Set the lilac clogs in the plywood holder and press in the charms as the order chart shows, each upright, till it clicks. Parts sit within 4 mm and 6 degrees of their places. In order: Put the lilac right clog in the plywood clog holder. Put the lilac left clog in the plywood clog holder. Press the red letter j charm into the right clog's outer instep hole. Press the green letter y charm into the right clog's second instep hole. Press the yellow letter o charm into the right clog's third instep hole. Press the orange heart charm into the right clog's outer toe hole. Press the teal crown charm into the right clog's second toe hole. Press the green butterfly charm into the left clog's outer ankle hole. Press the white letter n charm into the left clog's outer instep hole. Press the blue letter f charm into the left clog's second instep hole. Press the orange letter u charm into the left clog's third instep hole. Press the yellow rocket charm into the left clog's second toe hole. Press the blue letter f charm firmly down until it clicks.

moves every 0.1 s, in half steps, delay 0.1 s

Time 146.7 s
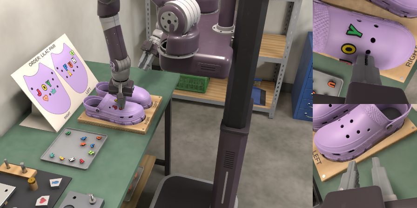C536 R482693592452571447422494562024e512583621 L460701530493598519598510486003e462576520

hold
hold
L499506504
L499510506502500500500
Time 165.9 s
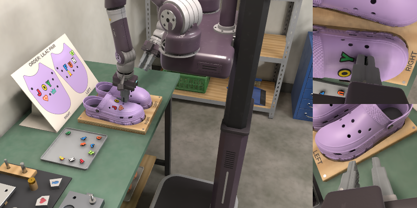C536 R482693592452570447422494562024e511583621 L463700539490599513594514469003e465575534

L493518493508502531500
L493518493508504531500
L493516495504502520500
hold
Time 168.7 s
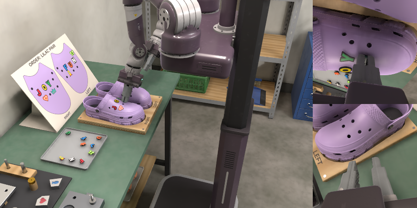C536 R482693591452571447422494562024e511583621 L463701539471593478593521469003e479579552

L496460478487510519522
L489460472495498536500
L482466467509482549500
L476478462532458549500
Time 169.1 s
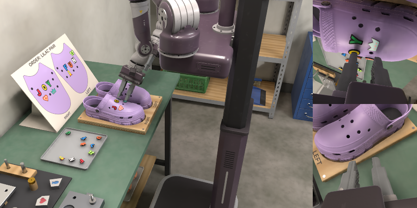C536 R482693592452570447422494562024e511583621 L462694535455586474587536467025e485576554

L473488456551438541500
L473494454562428535500
L475498456565428530500
L480500457568428528500
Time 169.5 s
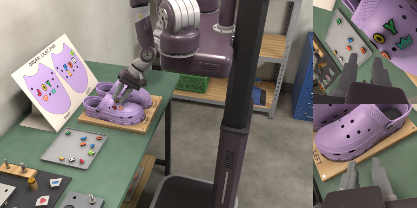C536 R482693592452571447422494562024e511583621 L456691526442579480575562523025e485579551

L482504459570426523500
L482508461568426518500
L481510463568424514500
L483512466567422510500
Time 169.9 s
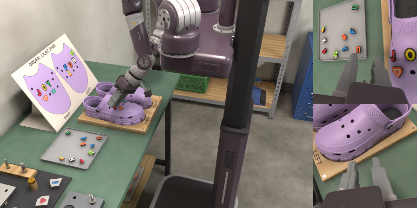C536 R482693592452570447422494562024e512583621 L452693518438578486538544581025e478582543

L484512468566420504500
L486514470563420500500
L487514472560418497500
L487514472558416495500
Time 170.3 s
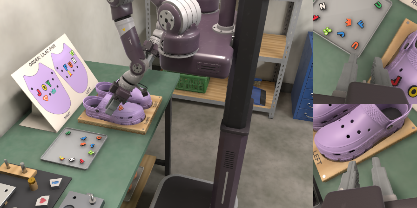C536 R482693592452571447422494562024e512583621 L448696512443582489482501598025e469583533

L487514472556416494500e455492443
L489516472553414492500e456494441
L487516474551412490500e460494438
L487516474551412490500
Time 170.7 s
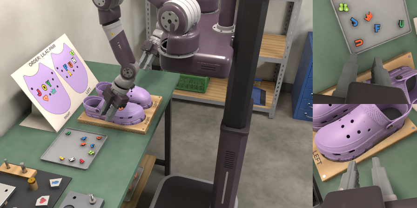C536 R482693592452571447422494562024e512583621 L445699506454588491429469563025e460582521

L487516472549412493500
L487518472545410491500
L487518472545410491500
L484518470543408490500
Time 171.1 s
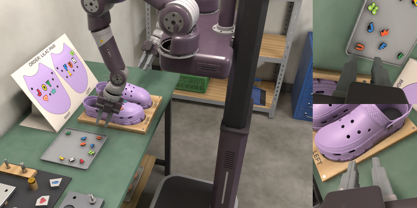C536 R482693591452571447422494562024e512583621 L441703500464593498408464486025e453582504

L484518468541408488500
L481522465530414478500
L476528458520426468500
L472536450507448462500
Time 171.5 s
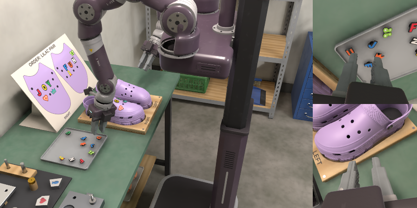C536 R482693591452571447422494562024e512583621 L437708493476597501428483433025e450583494

L470538447499470464500
L475534454499482472500
L482526467499488484500
L492514481
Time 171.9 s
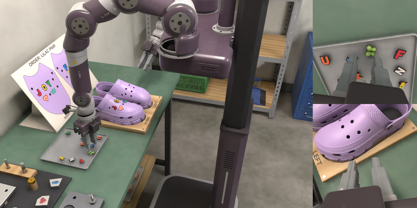C536 R482693591452571448422494562024e512583621 L431716483499600500442499418025e445589484

hold
hold
hold
L500514502500500500500
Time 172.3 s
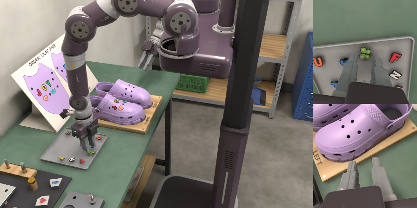C536 R482693591452571448422494562024e512583621 L431717482500600500443500418025e444592482

L500528500
L502528500
L500518500
L500512500
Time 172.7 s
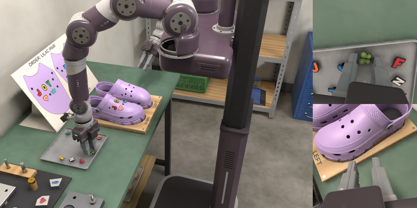C536 R482693591452571448422494562024e512583621 L430722482500600500443500418025e444596482

L502506500
L502502500
hold
hold
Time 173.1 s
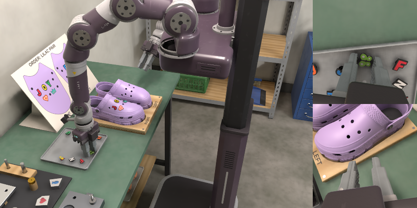C536 R482693591452571448422494562024e512583621 L430723482500600500443500418025e444598482

hold
hold
hold
L502500500500500500475
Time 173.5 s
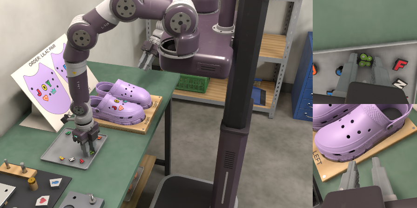C536 R482693591452571448422494562024e512583621 L430723482500600500443500418025e444598482

hold
hold
hold
L505488505500502500500
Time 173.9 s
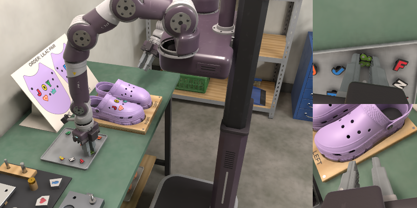C536 R482693591452571448422494562024e512583621 L430723482500600500443500418018e444598482

L512472520500506502500
L521456535502512512500
L528446550503518526500
L530446553502534530500
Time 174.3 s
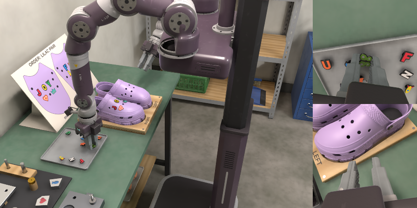C536 R482693591453571447422494562024e512583621 L433717487494600500439497421018e445593485

L530454549497560529500
L524464540492582520500
L519468535488594510500
L518470533484598503500
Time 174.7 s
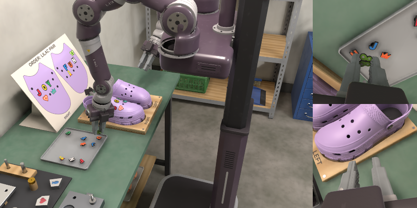C536 R482693591452571447422494562024e512583621 L438707498477597504408480466018e450582496

L520472531482598501500
L518472531482598503500
L518472533483598505500
L520472533483596505500
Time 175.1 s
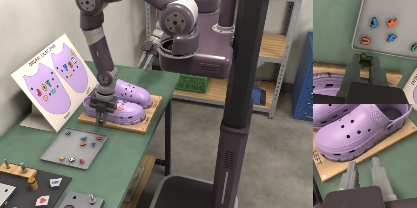C536 R482693591452571447422494562024e512583621 L442702504478597506407478528018e451578500

L518474531483596505500
L518474531483598505500
L518474533485598505500
L519476535485598507500
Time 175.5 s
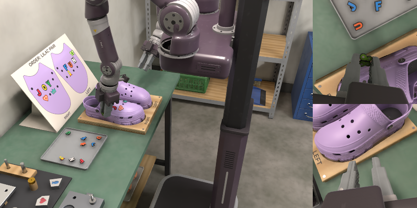C536 R482693591452571447422494562024e512583621 L445696512479597508449482584018e455572507

L521480535485598509500
L521482535485598509500
L521484535483598509500
L519486535484598511500
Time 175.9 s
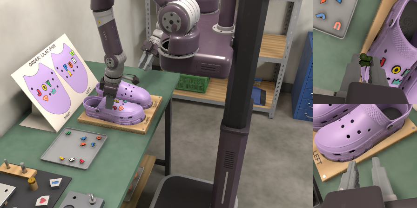C536 R482693591452571447422494562024e512583621 L450692520479597511527495596018e460567515

L521490537486596511500
L521492537486596511500
L521494537486598513500
L524498542485592505500
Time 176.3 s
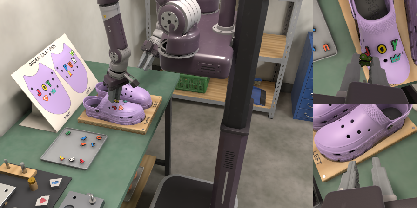C536 R482693592452571447422494562024e512583621 L454690529480597514582509556018e465566521

L530500549480580490500
L528502550477560484500
L522500539483536487500
L516500530490518490500
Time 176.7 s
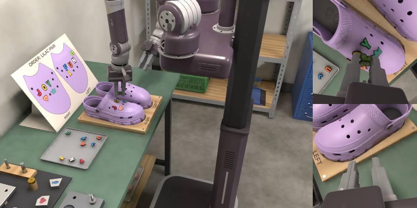C536 R482693592452571448422494562024e511583621 L459691538491599507598508515018e468565528

L515500524492510491500
L515502524492510491500
L513500526493510493500
L511500528493510493500
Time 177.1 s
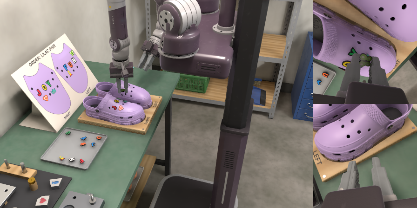C536 R482693591452571448422494562024e512583621 L462691544498600502600502506018e470566534

L514500530494512501500
L517502525495514507500
L519502523498516513500
L519502523498516513500
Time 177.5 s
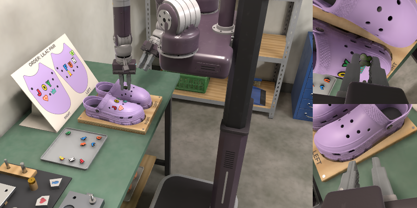C536 R482693592452571447422494562024e512583621 L465692550497600498600503497018e475567538

L517502525500516510500
L515504528500516510500
L522512539503522516500
L530520549506526521500
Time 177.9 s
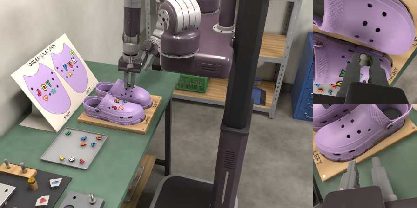C536 R482693592452571447422494562024e511583621 L468693556488599498598512485018e485570538

L530518549512524518500
L524508542513518514500
L513502526509510506500
hold
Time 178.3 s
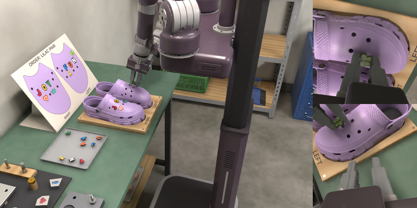C536 R482693592452571447422494562024e511583621 L474696566476597507593525471018e497577536

L500500498502500500500
hold
hold
hold
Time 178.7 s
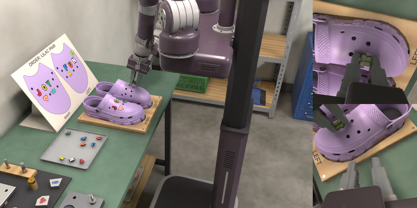C536 R482693592452571447422494562024e511583621 L474696567476597508592525471018e498578535

hold
hold
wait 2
L501500496
hold
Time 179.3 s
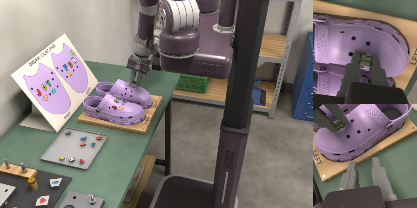C536 R482693592452571447422494562024e511583621 L474696567476597508592525471018e498578535

hold
hold
L496508491502500500500
L493516483
L493516487502498500500
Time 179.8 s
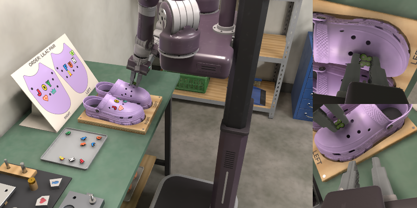C536 R482693592452571447422494562024e511583621 L473698566476597508593525471018e497579534

L497510494
L498508498
L500508498
hold
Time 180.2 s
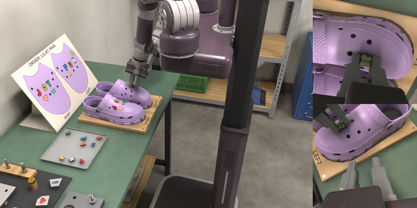C536 R482693592452571447422494562024e511583621 L472700565476597509593525472018e496582533

hold
hold
hold
L501500496500500500510
L501500496500500500507
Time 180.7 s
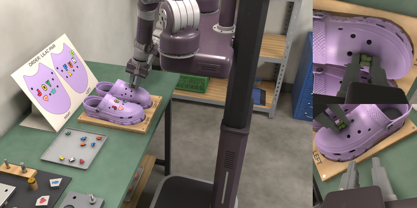C536 R482693592452571447422494562024e511583621 L472700565476597509593525472018e496582533

hold
hold
L502496498
L504488497
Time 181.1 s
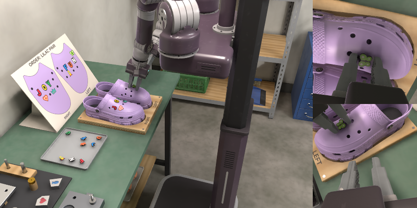C536 R482693592452571447422494562024e511583621 L472700565476597509593525472025e497582533

L503480495
L499466486499494492500
R499498494500502500500 L491458475501486484475
R494500479498510502500 L477456464517476483500
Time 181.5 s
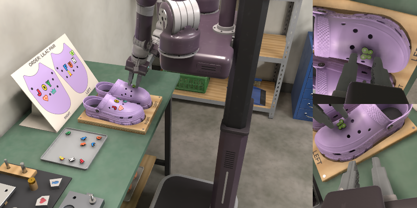C536 R482693591452570448422494563024e511583620 L472694562481598508595520477021e493574534

R488502459499518506504 L467462453534468483500
R485502444509530506500 L471474455543454482500
R484502438527534505500 L481484465545440477500
R490504447548512497500 L483488475541430468500
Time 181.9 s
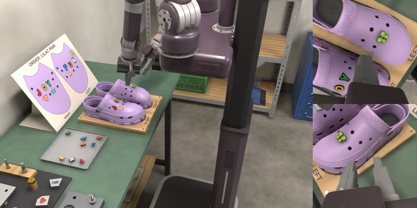C536 R479694583443571458433489574028e510585614 L466689555487595527599511506000e489569521

R494506458561484488500 L484490481537428456500
R493504465564466482500 L485492485533432447500
R489504465565458478500e487474423 L485494487532434441500e392510488
R489504461563462476500 L487494484529438438500
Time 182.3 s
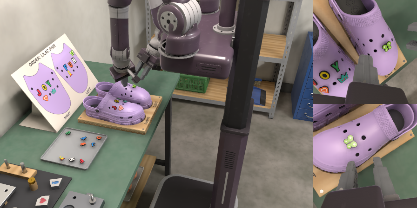C536 R477695575452586485423467555028e504577587 L462687551498588548582474551000e476569516

R489502455560470474500 L486494482526442432500
R493500452537484471500 L484494481520450431500
R494502458513496471500 L484494483512460435500
R494502477501502482500 L490498492506478456500
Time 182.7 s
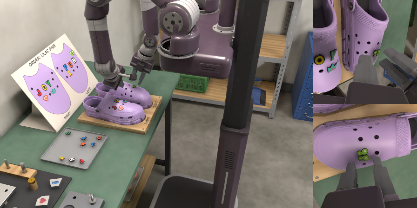C536 R475696566470595508409469527028e500572564 L459686547515575565534435567000e456574508

R497500496499502492500 L498500498
R503498504
hold
L502498500500498500500
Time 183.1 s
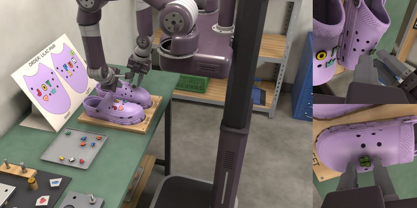C536 R475696564476597508407475528028e497572561 L458686546521571567521430568000e451577505

hold
L500500500500500500500
R500498502
L502498502
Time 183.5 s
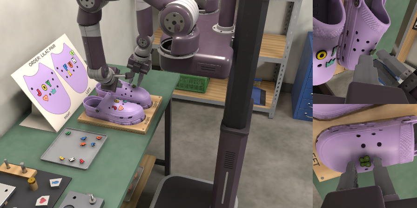C536 R475696564476597508407475528028e497572561 L457686546521571567521430568000e451577505

hold
R502498500
hold
R500504498502500500479
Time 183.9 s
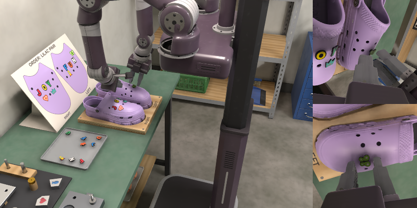C536 R475696564476597508408475528028e497571561 L457686546521571567521430568000e451577505

R498512498502502500500
R500514498502502500500
R500510500
R502506500
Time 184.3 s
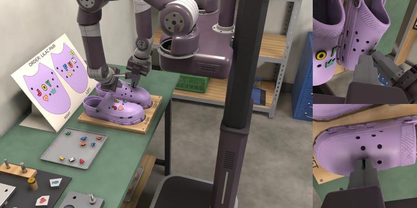C536 R474698564477597510408475529004e495573560 L457686546521571567521430568000e451577505

hold
R502504502
R500506502
hold
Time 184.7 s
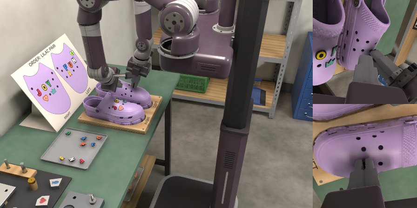C536 R474700564477597510408475529004e495575560 L457686546521571567521430568000e451577505

R500500500
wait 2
R500502498513504502500
R502502498523506504500
R502504498529506505500
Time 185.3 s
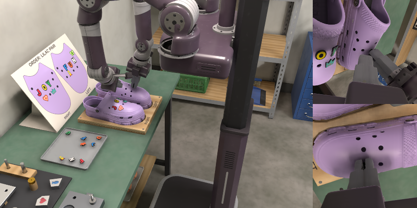C536 R474700564476596513408473529004e493575558 L458686546521571567521430568000e451577505

R502504498529506505500
R500504500523504506500
R497502505515502505500
R494502509507502505500
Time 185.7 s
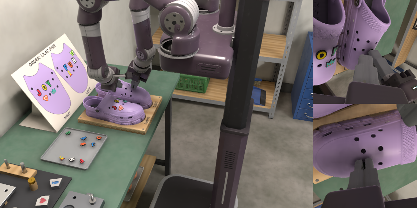C536 R474700563474591532410464527004e490578546 L457686546521571567521430568000e451577505

R490500512499502506500
R488500514493500507500
R487500515492500510500
R488502512493500507500
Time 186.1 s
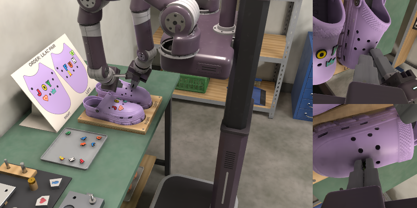C536 R473699565471590533412461527005e490579546 L458686546521571567521430568000e451577505

hold
hold
hold
R497504505500500498500 L502514534
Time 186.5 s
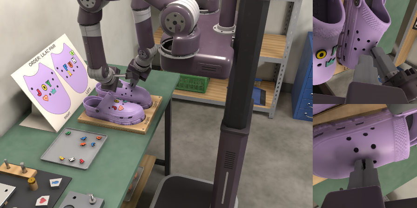C536 R472699566469590531413460529004e491578549 L458686546521571567521430568000e451577505

R495504507497498496500 L507528568
R494502511494498499500 L510534584500498500500
R492502514491500504500 L509532580
R491502516485502507500 L507530558500498502500
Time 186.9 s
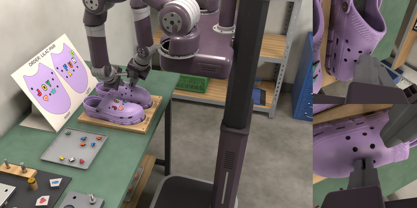C536 R472699567470591527412462529004e491577551 L459691559521571567520429568000e454582514

R491502516479500508500 L505526536
R491502516477500508500 L502520520
R489504516475500509500 L500514512
R489504516473500509500 L497512507
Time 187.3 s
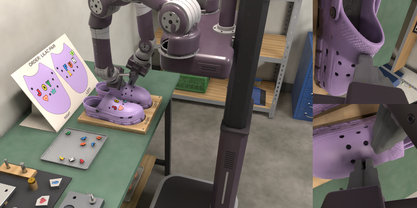C536 R470698569465593513414463535005e493576561 L459696566520571568521429568000e456588521

R489504516473500507500 L495514505
R489506518474500505500e499510559 L495512505498500500500
R489508516474498503500 L495512505
R488508514472496503500
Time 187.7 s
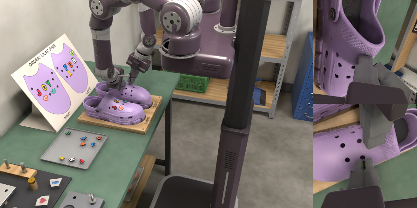C536 R469698571461592495415467541004e496576573 L459697567520570568521429567000e456589521

R488508512474498503500
R492506510484498501500
hold
hold
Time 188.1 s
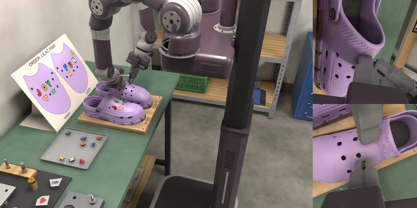C536 R468699573461590480415472544004e494578585 L459697567520570568521429567000e456589521

R494504501
hold
R494504501502502502500
R492504500511506504500
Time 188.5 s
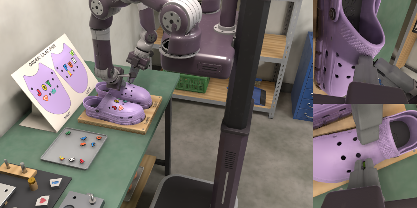C536 R468699573460590480415472544004e494578585 L459697567520570568521429567000e456589521

R491506498520510506500
R490506500513508506500e502508469
R486508503499502504500e489510506
R483510507484496501500
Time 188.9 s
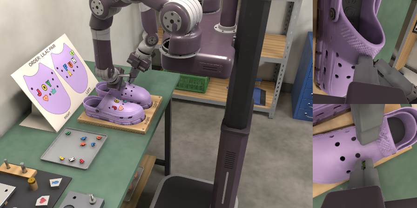C536 R468699573457590490418465546004e496578579 L459697567520570568521429567000e456589521

R480510512476494501500
R480512514474494501500
R480514512472494501500
R480514512472492501500
